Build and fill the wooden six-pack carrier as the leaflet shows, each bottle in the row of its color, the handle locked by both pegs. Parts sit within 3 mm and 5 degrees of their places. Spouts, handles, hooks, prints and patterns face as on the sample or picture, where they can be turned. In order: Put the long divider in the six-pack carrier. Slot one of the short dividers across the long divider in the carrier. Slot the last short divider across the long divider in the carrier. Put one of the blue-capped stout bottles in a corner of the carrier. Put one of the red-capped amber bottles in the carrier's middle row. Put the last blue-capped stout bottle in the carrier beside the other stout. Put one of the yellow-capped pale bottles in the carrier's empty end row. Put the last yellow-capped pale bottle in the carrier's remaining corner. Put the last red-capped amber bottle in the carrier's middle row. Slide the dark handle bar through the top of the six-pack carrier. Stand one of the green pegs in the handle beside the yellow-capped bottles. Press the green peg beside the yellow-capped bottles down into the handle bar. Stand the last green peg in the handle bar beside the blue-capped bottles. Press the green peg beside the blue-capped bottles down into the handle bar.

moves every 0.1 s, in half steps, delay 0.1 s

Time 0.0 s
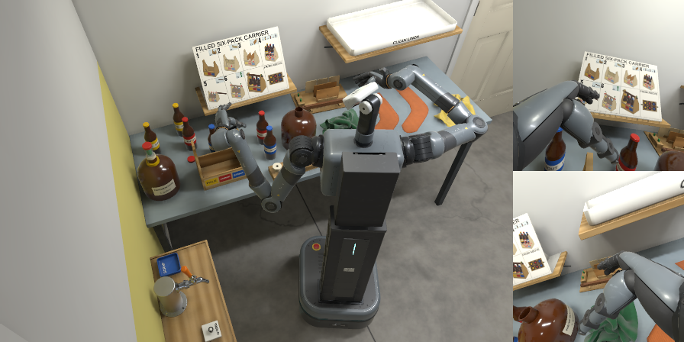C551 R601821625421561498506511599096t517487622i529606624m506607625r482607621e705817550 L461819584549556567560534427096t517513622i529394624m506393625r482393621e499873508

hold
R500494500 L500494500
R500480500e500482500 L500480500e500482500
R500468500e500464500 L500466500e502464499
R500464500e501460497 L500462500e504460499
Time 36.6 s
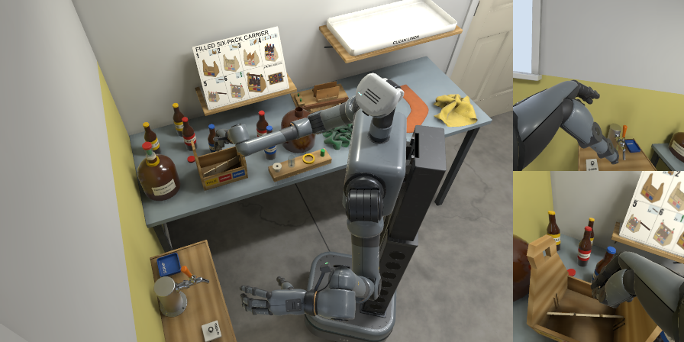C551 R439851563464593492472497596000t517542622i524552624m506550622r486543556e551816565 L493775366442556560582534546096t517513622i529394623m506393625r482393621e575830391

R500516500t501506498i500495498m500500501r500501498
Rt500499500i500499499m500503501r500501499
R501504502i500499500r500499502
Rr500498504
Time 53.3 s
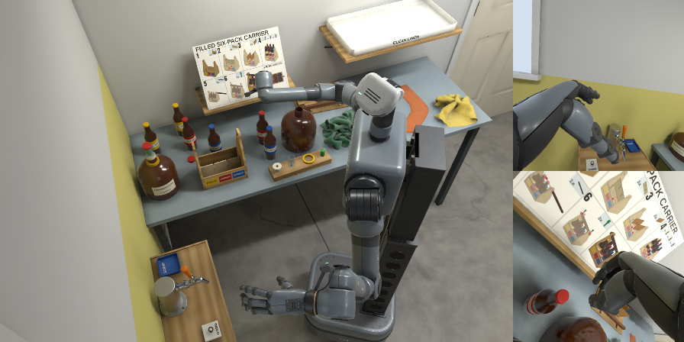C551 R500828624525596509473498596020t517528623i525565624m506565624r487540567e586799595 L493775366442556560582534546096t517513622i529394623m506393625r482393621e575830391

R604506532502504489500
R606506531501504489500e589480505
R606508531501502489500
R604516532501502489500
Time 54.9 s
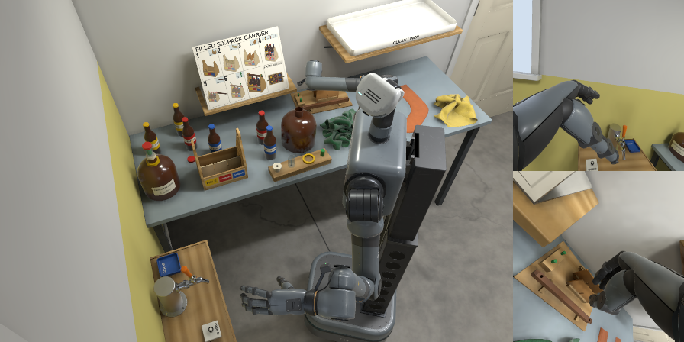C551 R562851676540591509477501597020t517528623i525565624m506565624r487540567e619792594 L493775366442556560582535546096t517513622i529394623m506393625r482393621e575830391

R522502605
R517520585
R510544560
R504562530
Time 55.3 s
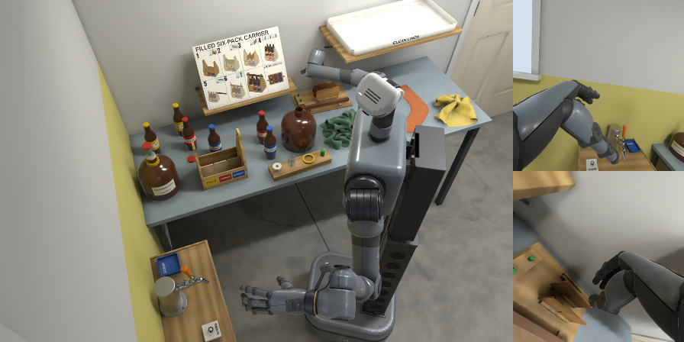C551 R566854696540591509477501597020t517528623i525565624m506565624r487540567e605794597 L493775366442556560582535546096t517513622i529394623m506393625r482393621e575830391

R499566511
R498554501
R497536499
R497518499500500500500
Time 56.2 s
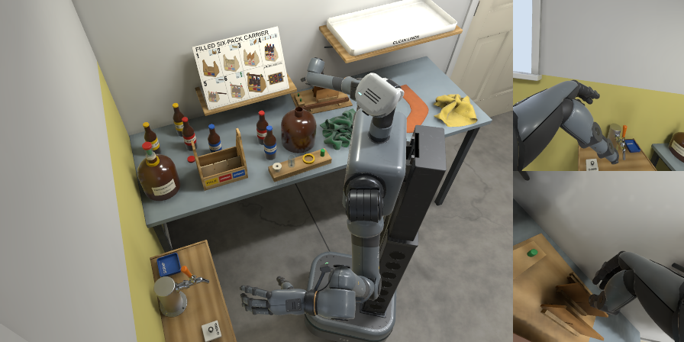C551 R566868698540591509476500597020t517528623i525565624m506565624r487540567e598799595 L493775366442556560582535546096t517513622i529394623m506393625r482393621e575830391

hold
R504504494501500502500t500503500i500496500m500496500
R507512491
R508526493t500503500i500495500m500495500
R503538497t500503500i500495500m500495500
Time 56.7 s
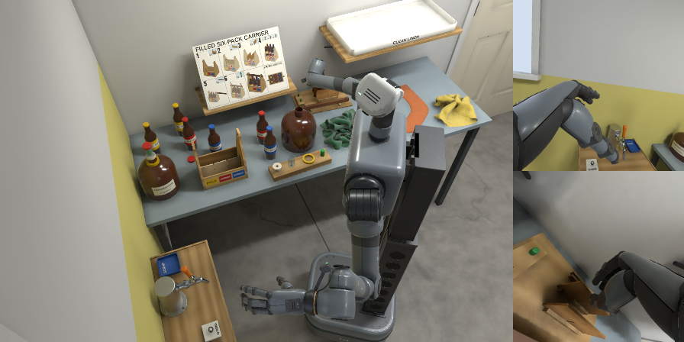C551 R567869697539591510476500597015t517530623i525562625m506562624r487540567e600800595 L493775366442556560582534546096t517513622i529394623m506393625r482393621e575830391

R499536498i500495500m500495500
R498526501500502500500t500503500i500495500m500495500
R500512500t500503500i500495500m500495500
Rt500503501i500495500m500495500
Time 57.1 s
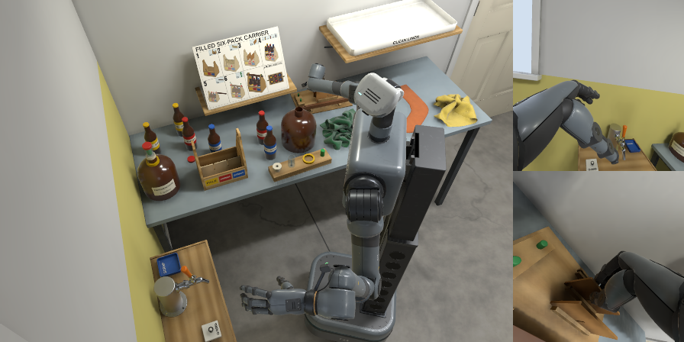C551 R567876697539591509477500597006t517534623i524556625m506556624r487540567e596802594 L493775366442556560582534546096t517513622i529394623m506393625r482393621e575830391

Rt500503501
Rt500503499i500498499m500499499
Rt501510496i500496498m500497497r500500498
Rt502515494i499493497m500494496r500500497
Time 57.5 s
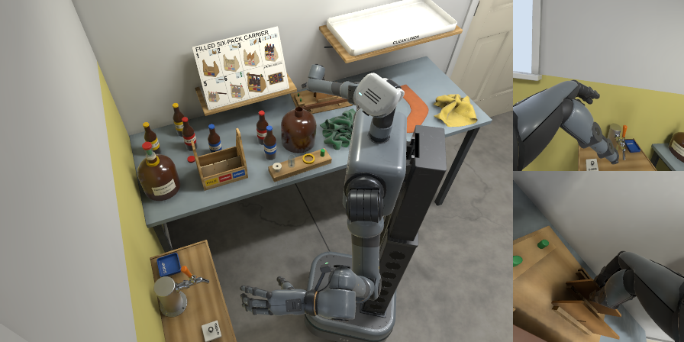C551 R567876697539591509477500597001t517535624i524553625m506553625r487540567e595803594 L493775366442556560582535546096t517513622i529394623m506393625r482393621e575830391

Rt502515494i499492497m500493496r500500497
Rt502515495i499491497m500492497r500500497
Rr500500497
Rr500500497
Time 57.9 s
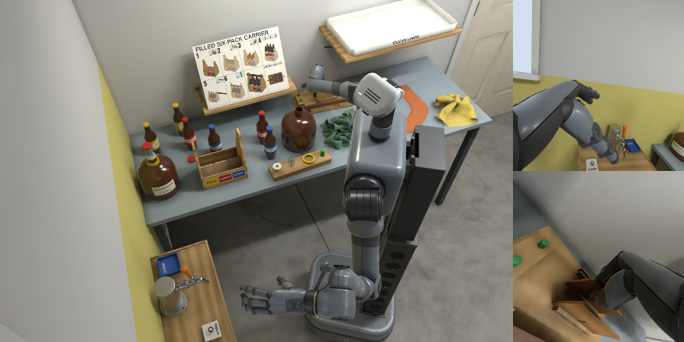C551 R567876697539591509477500597000t517537623i524552625m506552624r487540563e595803594 L493775366442556560582535546096t517513622i529394623m506393625r482393621e575830391

Rr500500497
hold
R500498500t502516494r500501497
R500488500
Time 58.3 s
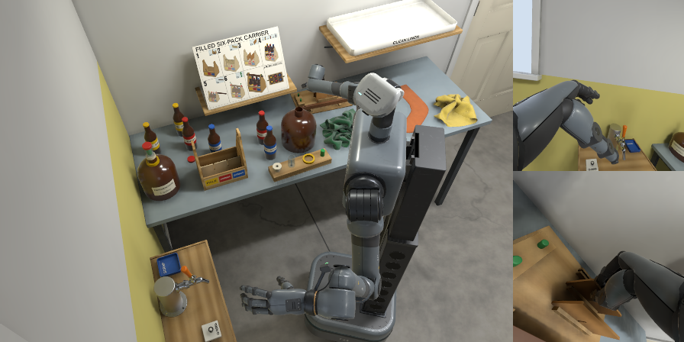C551 R567876697539591509477500597000t517536623i524552625m506552624r487540559e595803594 L493775366442556560582534546096t517513622i529394623m506393625r482393621e575830391

R500474500
R500458500r500501499
R500444500
R500424500e543464513
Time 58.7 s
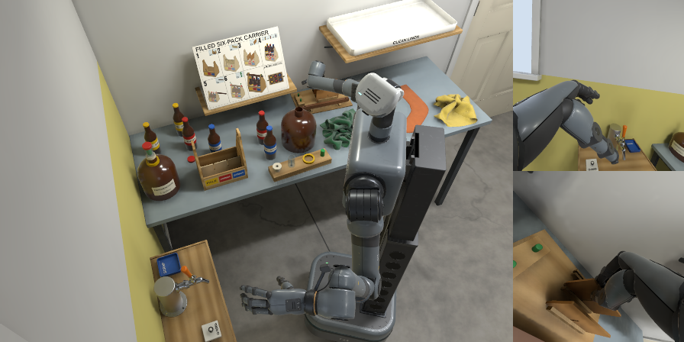C551 R567870697539591510477500597000t517537623i524552625m506552624r487542557e599801594 L493775366442556560582535546096t517513622i529394623m506393625r482393621e575830391

R499412496
R493418475
R489436449
R484462423
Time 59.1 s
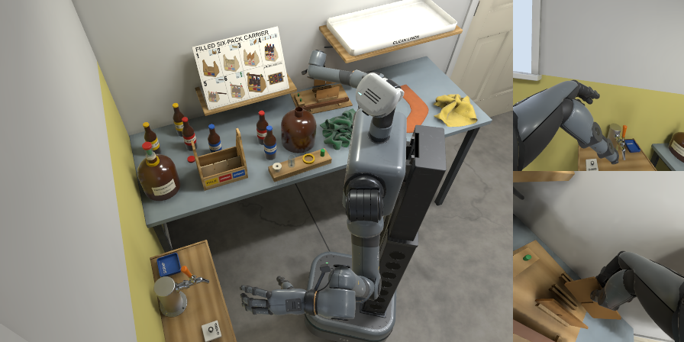C551 R566852692539591510477500597000t517537623i524552625m506552624r487542557e612792596 L493775366442556560582535546096t517513622i529394623m506393625r482393621e575830391

R479486403
R478500395e550500480
R477502396
R477504396
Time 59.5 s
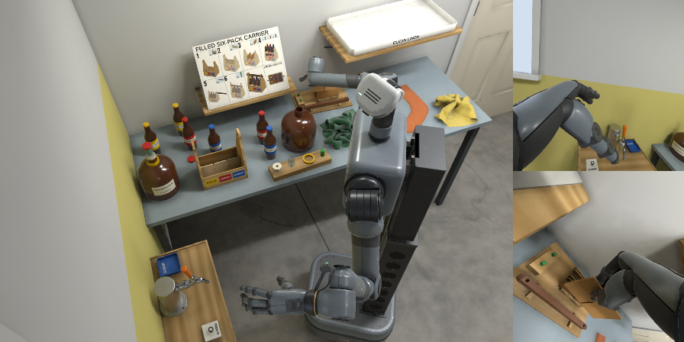C551 R562849670539591510477499597000t517537623i524552625m506552624r487542557e624792592 L493775366442556560582535546096t517513622i529394623m506393625r482393621e575830391

R476502394
R478486400e523504486
R481466407e520496491
R487438431
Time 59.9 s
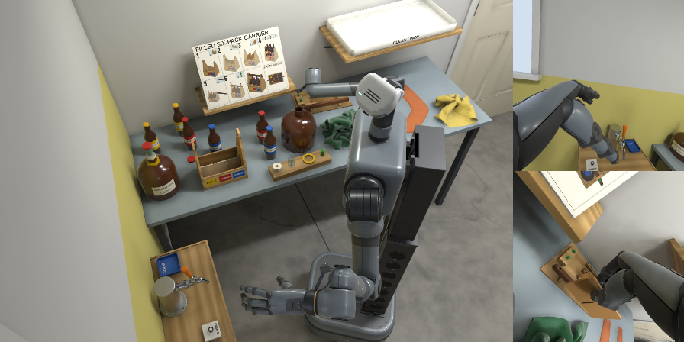C551 R557846649539592510477499597000t517537623i524552625m506552624r487542557e629793589 L493775366442556560582535546096t517513622i529394623m506393625r482393621e575830391

R491416456
R495400480
R498396494e498478511
R500394500e493474515
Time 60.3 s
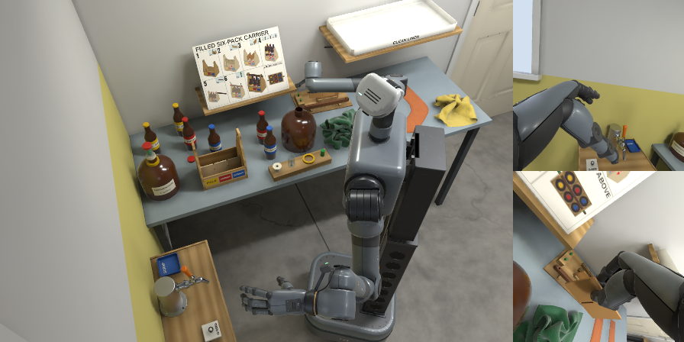C551 R556826643539592509477500597000t517537623i524552625m506552624r487542557e630789590 L493775366442556560582534546096t517513622i529394623m506393625r482393621e575830391

R500394500
R500400500
R500414500
R500438500
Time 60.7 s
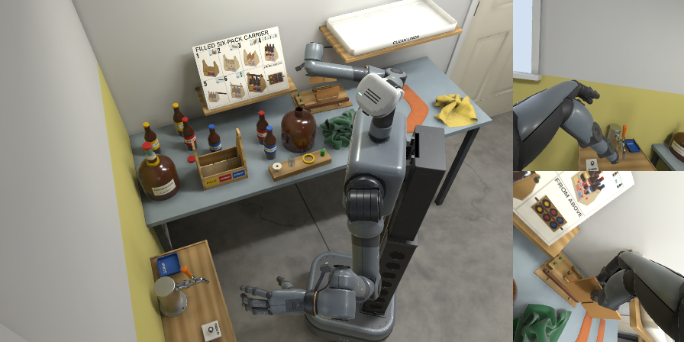C551 R556805643539592509477500597000t517537623i524552625m506552624r487542557e627786593 L493775366442556560582534546096t517513622i529394623m506393625r482393621e575830391

R500462500
R501482502
hold
R500500500500498500500
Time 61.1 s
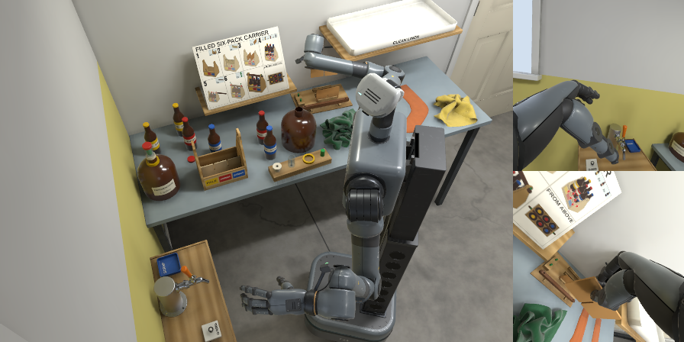C551 R556799643539592509477500597000t517537623i524552625m506552624r487542557e625785594 L493775366442556560582535546096t517513622i529394623m506393625r482393621e575830391

hold
hold
R500498500
R500490500e503484501 L500490500e500490500
R500476500e503468501 L500474500e500474500
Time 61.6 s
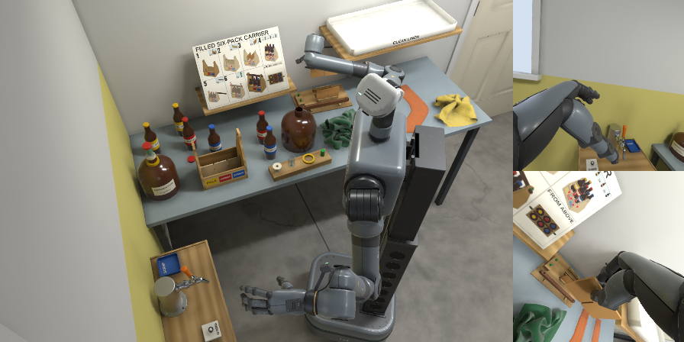C551 R556799643539592509476500597000t517537623i524552625m506552624r487542557e626785594 L493775366442556560582534546096t517513622i529394623m506393625r482393621e575830391

R500460500e500458500 L500460500e500460500
R500450500e498456501 L500450500e499454496
R500446500e496454501 L500448500e497452492
R500452500e498456501 L500454500e499456496
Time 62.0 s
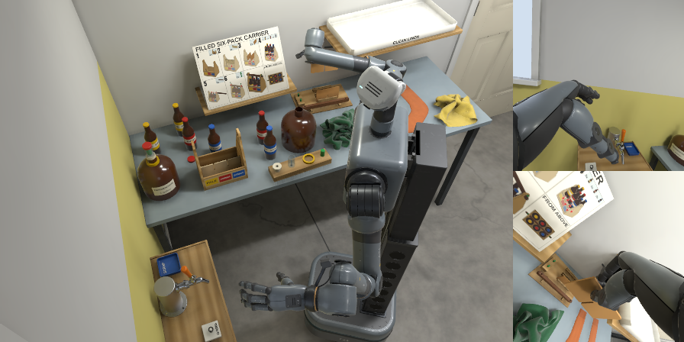C551 R556790643539592509476500597000t517537623i524552625m506552624r487542557e626774594 L493766366442556560582535546096t517513622i529394623m506393625r482393621e574820389

R500456500e500458500 L500458500e500458500
R500462500e500458500 L500460500e501460502
R500470500e504460499 L502468499e503462508
Re503474497 Le504478511
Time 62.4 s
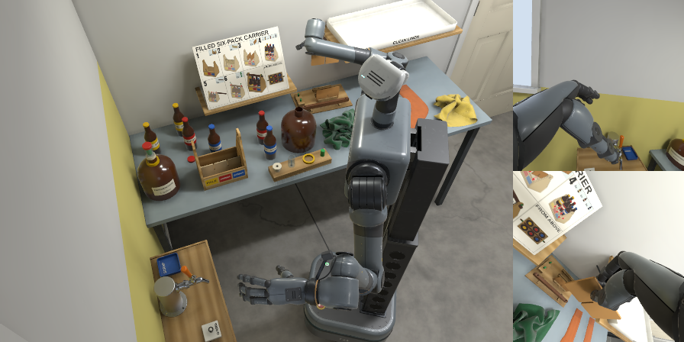C551 R556782643539592509477500597000t517537623i524552625m506552624r487542557e626767594 L493757366442556560582534546096t517513622i529394623m506393625r482393621e574813389

L500498500
R500500500
hold
hold
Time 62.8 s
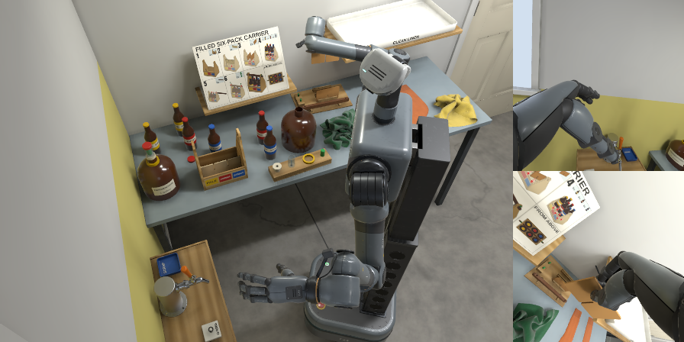C551 R556780643539592509476500597000t517537623i524552625m506552624r487542557e626764594 L493756366442556560582534546096t517513622i529394623m506393625r482393621e575811391

R490498491500496500500
R478498480500490500500
R455500463501480502500
R435502448501472502500
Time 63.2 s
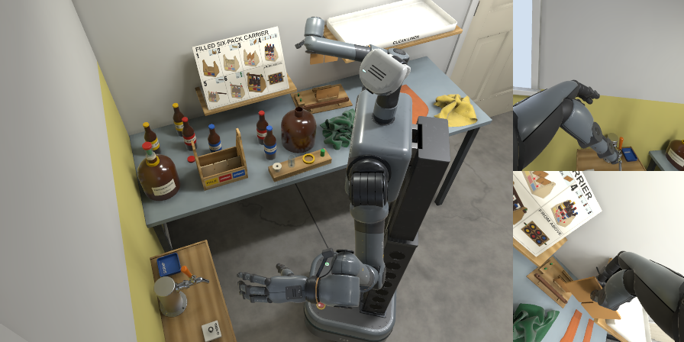C551 R552780640539592511471500596000t517537623i524552625m506552624r487542557e625764595 L493756366442556560582535546096t517513622i529394623m506393625r482393621e575810391

R423502438501466502500
R417504431498462501500
R414504430498460501500e466476518
R414502430499460503500e466470518
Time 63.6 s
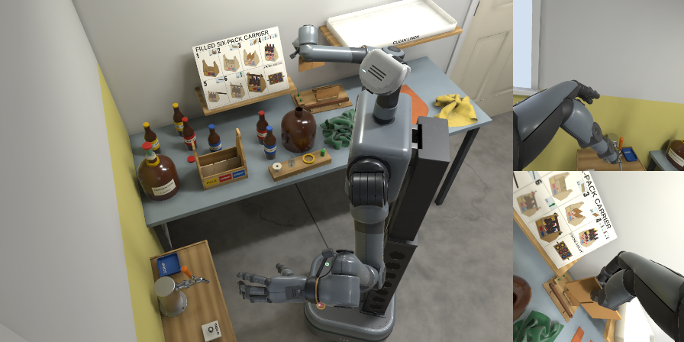C551 R538781629534592520451500587000t517537623i524552625m506552624r487542557e620762597 L493756366442556560582534546096t517513622i529394623m506393625r482393621e575810391

R414502430497460503500e460468518
R415502432497460503500
R415502432499462503500
R414502430499462503500
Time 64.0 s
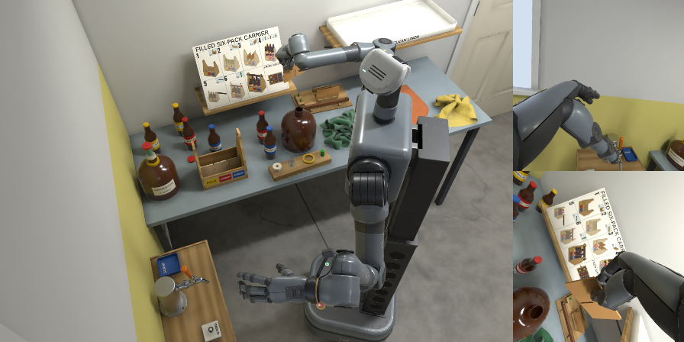C551 R519781614527592528428500569000t517537623i524552625m506552624r487542557e612755601 L493756366442556560582535547096t517513622i529394623m506393625r482393621e575810391

R414502430497460503500
R415502432497460503500
R414502435497460503500e432506507
R414504435496460501500e427542502
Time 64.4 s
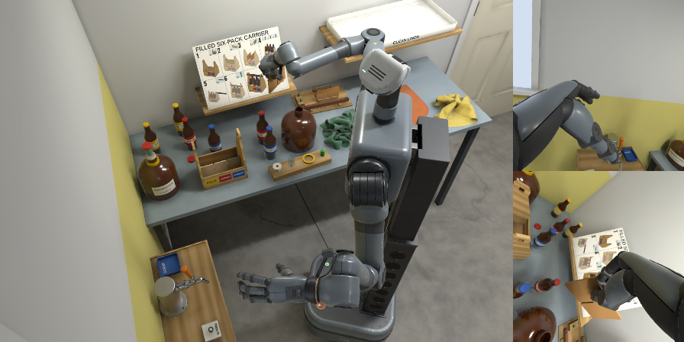C551 R501782600517593533411500546000t517537623i524552625m506552624r487542557e600746604 L493756366442556560582535547096t517513622i529394623m506393625r482393621e575810391

R413504433496460501500e423548497
R413502433497460503500
R413502433497460503500
R415502432496460501500
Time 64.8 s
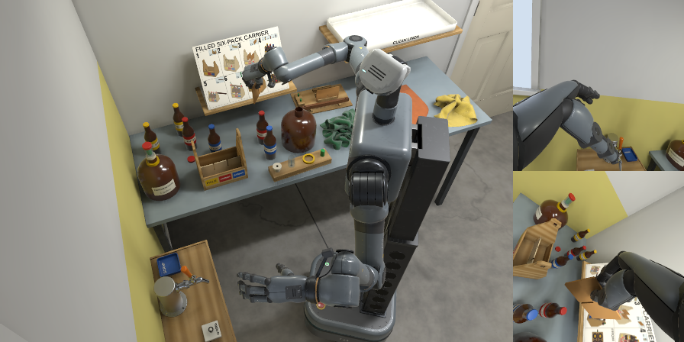C551 R482783585507593535402500518000t517537623i524552625m506552624r487542557e584754603 L493756366442556560582534546096t517513622i529394623m506393625r482393621e575811391

R415506432498460501500
R413510433498460501500
R414524435498462501500
R420540439496464501500
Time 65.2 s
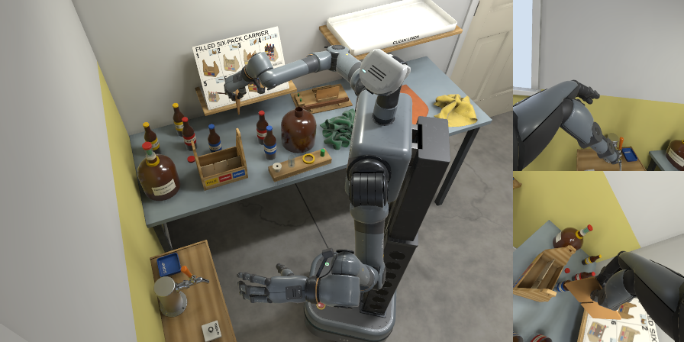C551 R463784571497594534401501489000t517537623i524552625m506552624r487542557e567761598 L493756366442556560582535547096t517513622i529394623m506393625r482393621e575811391

R439568453499472503500
R460592471499482503500
R481608488498490501500
R495612498
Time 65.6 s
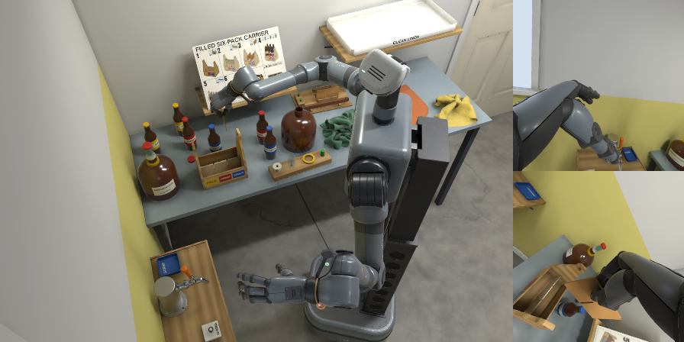C551 R450798560490594531405500469000t517537623i524552625m506552624r487542557e557768592 L493756365442556560582534547096t517513622i529394623m506393625r482393621e575811391

R500616500
R500616500
R500616500
R500612500e507538478
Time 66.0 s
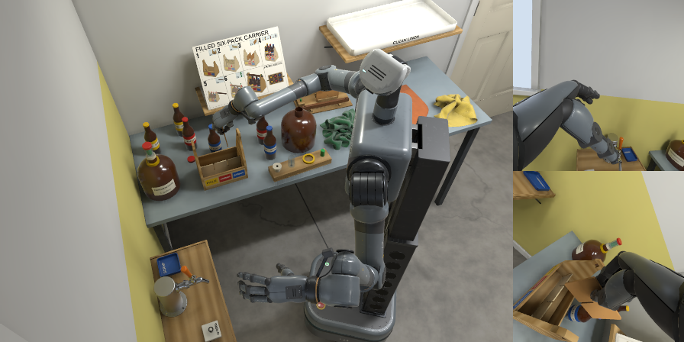C551 R449822560490595531406500467000t517537623i524552625m506552624r487542557e560778588 L493756366442556560582535546096t517513622i529394623m506393625r482393621e575811391

R501604502e505534477
R501594502e502534476
R500570500e502528480
R500542500e500516487
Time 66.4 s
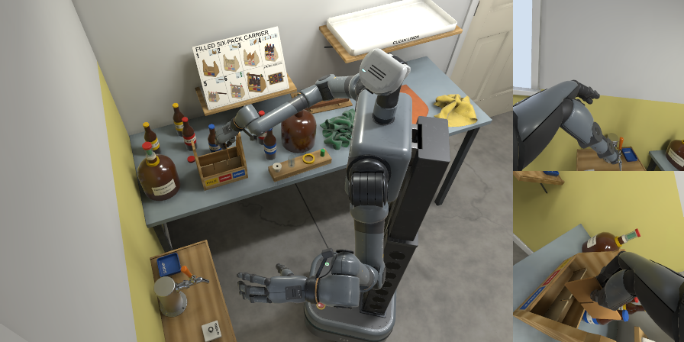C551 R449845560489595531406500467000t517537623i524552625m506552624r487542557e560786583 L493756366442556560582534546096t517513622i529394623m506393625r482393621e575810391

R500518500
hold
R500498500
hold
